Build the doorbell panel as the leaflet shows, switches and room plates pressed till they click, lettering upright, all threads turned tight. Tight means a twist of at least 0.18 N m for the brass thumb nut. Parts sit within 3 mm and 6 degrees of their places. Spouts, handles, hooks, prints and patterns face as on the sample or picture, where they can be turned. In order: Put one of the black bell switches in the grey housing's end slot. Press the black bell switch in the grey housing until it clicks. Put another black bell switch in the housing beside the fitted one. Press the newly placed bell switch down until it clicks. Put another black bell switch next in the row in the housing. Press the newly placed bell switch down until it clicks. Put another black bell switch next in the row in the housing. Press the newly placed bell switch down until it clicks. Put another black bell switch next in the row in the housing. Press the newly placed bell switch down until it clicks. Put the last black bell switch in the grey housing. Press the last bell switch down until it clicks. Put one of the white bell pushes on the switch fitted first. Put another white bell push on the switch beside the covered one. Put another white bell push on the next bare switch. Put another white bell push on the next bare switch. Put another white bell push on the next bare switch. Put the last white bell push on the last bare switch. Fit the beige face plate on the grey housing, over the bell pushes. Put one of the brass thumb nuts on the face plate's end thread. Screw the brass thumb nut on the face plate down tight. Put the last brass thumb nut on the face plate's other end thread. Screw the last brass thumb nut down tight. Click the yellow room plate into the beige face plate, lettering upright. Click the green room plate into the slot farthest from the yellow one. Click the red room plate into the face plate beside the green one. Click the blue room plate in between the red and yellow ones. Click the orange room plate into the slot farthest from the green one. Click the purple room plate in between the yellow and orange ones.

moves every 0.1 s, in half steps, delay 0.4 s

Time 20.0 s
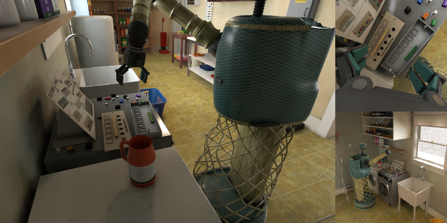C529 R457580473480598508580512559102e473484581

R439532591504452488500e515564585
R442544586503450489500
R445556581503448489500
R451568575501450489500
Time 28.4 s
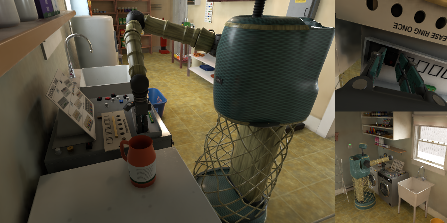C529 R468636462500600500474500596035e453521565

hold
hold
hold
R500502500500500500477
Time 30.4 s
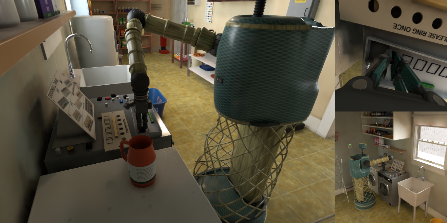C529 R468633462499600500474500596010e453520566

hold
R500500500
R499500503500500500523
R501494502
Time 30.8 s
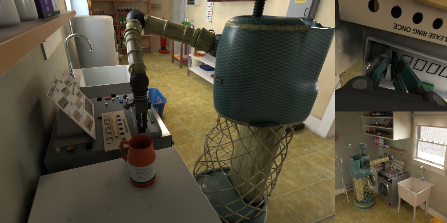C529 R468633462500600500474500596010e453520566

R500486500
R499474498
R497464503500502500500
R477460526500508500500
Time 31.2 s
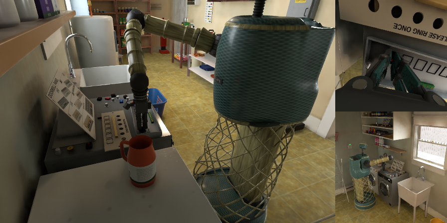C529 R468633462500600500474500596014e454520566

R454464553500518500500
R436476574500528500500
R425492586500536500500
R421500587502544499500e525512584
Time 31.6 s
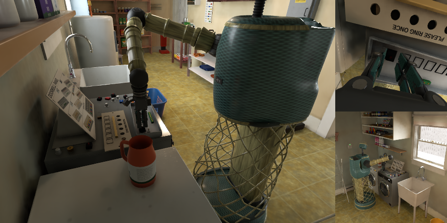C529 R468628462500600500474500597033e455517568

R421500587502550499500e526514580
R422500589501556502500e529512575
R422500589501558502500
R422500591503562501500
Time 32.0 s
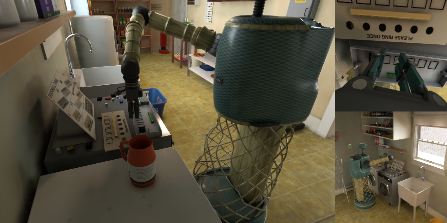C529 R455623477500600499494501600033e460515585

R424500588503564501500
R421500587501564502500
R421500587501564502500
R423500586503564501500
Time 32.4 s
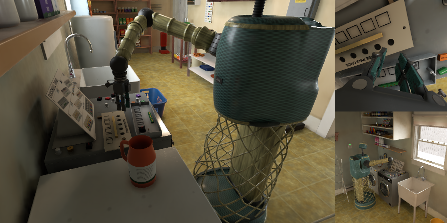C529 R437623496500600499535501594033e466518602

R423498586503562501500
R423498586501558502500
R423498586501554502500e515516527
R423498586501550502500
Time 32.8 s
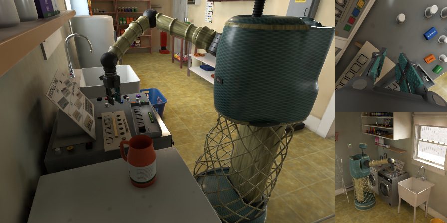C529 R418623518500600499579500562033e473520615

R424500584501544502500
R429506578503536501500
R441516565503526501500
R462528540501516502500
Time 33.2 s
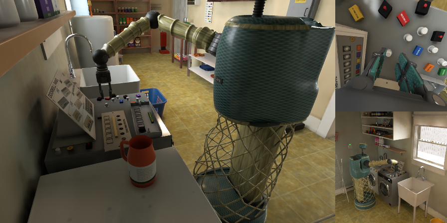C529 R403623535500600499596500527033e475523619

R484532516501508502500
R497526503
R501514497
R501504497
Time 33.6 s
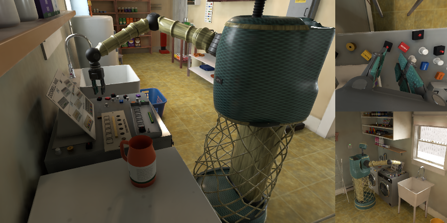C529 R386626553500600500600500497033e475527620

R502500499500500500500
R502500499
hold
hold
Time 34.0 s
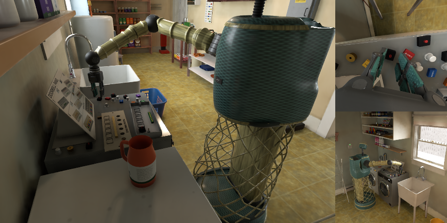C529 R385630554500600500600500495033e474528620

hold
hold
hold
hold
hold
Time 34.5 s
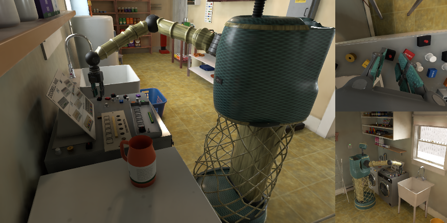C529 R385631554500600500600500495033e474528620

R502498499
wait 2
R500506500
R498516501500502500500
R498524501
R499526503
R500520500
R499510498
hold
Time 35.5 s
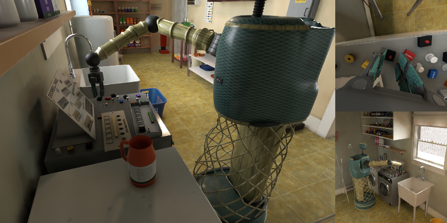C529 R385632555500600500600500495033e474529620

hold
hold
R502500499500500500467
hold
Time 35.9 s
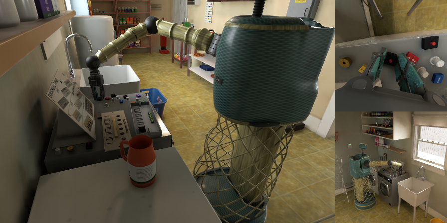C529 R384637555500600500600500494033e473531619

hold
hold
hold
hold
R502488499
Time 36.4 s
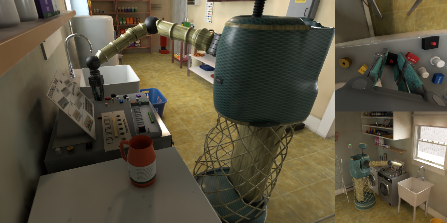C529 R385637555500600500600500494025e473531619

R501474497
R509454489500498500500
R525438473500490500500
R546442453500480500500
R564460433500470500500
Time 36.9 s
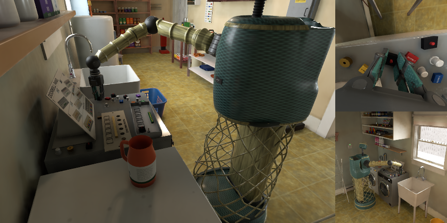C529 R385635555500600500600500494025e474530619

R577482420502460499500
R580494417501452497500
R580498417499446498500
R580500417499440498500
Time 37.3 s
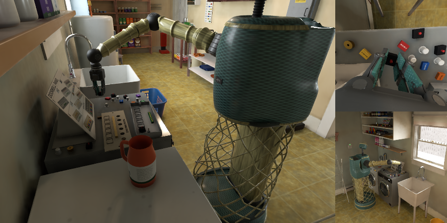C529 R394623545499600500600501509025e477524621

R581500414499436498500
R581500413499434498500e484496476
R581500414499432498500e479500469
R581500414499432498500
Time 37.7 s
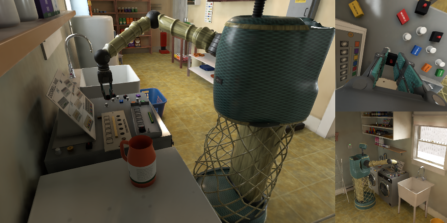C529 R409623530499600500591501542025e476522619

R580498415499434498500
R580500415499434498500
R581500414499436498500
R582500416499442498500
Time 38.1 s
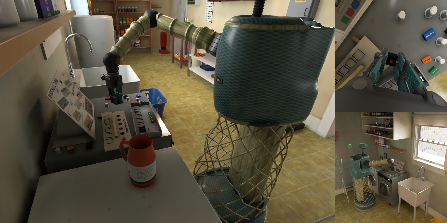C529 R427623511499600501559500581025e472520613

R582500416499446498500
R580498417497452499500
R572508424497460499500e473502431
R561522436499470498500e473512435
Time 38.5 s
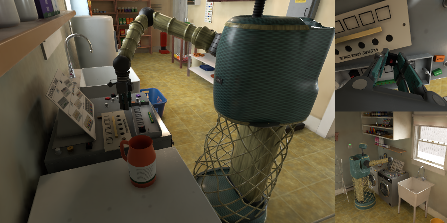C529 R445623493500600501514499599025e466517602

R541534457499482498500
R518538479498492501500
R505534496
R501520502500500500500
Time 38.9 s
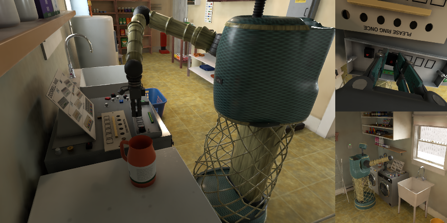C529 R461624476500600500480500598025e460515586

R500508500
R500504500
hold
hold
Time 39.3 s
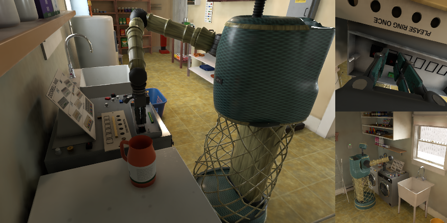C529 R465632473500600500474500597025e456519578

hold
hold
hold
hold
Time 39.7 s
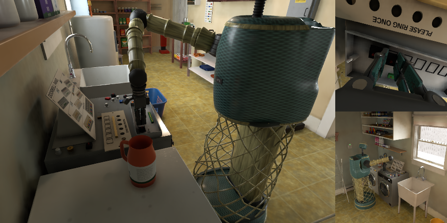C529 R465632473500600500474500597025e456520578

R501504497
R501510497
R500512500
R500512500
R500514500
R501518497
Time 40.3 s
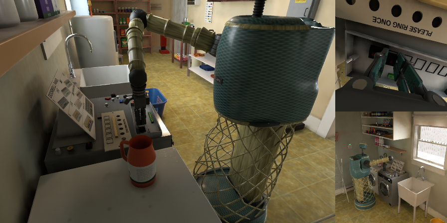C529 R465633472500600500474500597025e456520578

R499524498
R500530500
R500520500
R500508500
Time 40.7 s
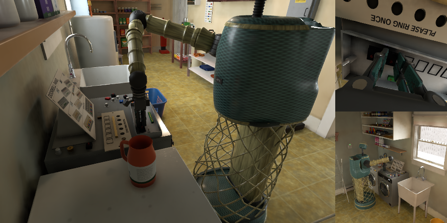C529 R465635473500600500474500597025e456521577

R500506500
hold
hold
R500504500500500500510
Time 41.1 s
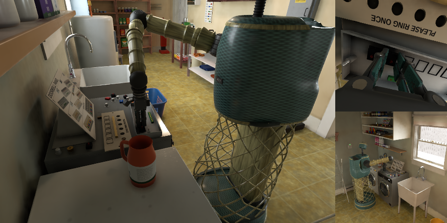C529 R465635472500600500474500597025e456521577

R500500500500500500508
R500490500
R501480497
R501480497
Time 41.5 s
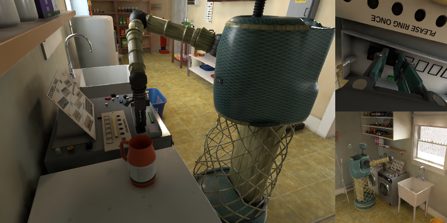C529 R465635472500600500474500597025e456521577

R500488500
hold
hold
hold
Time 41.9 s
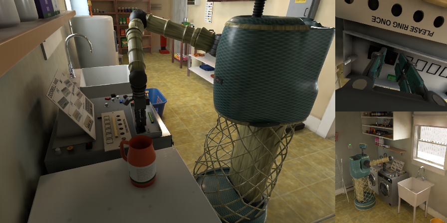C529 R465633472500600500474500597033e456519577

R502500499500500500477
hold
hold
hold
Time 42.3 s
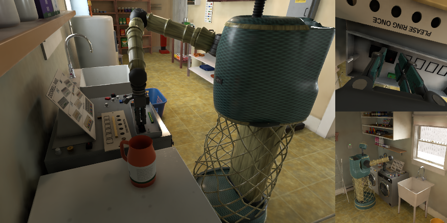C529 R465632473500600500474500597033e456519578

hold
R499504498
R499508498
R500516500
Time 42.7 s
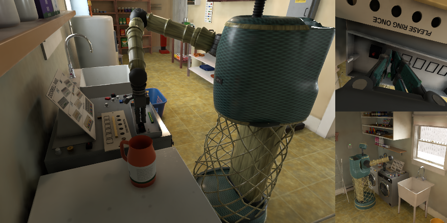C529 R465632473500600500474500597010e456519578

R502522499e494520502
R502528499e493522498
R502538499
R500540500
R503536501
